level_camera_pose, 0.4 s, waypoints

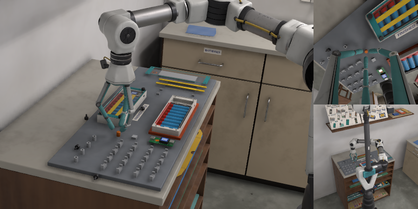R -66 710 1321, 0 100 0, 98 0 18, 22, tips 0 -17 199, 15 9 199, -15 9 200. Base. Camera 757, 3 43 90, 100 -7 0
R483677580500600500598500518022t500500500i500500500m500500500 B500500500

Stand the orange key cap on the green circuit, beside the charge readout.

R484682580500600500598500518022
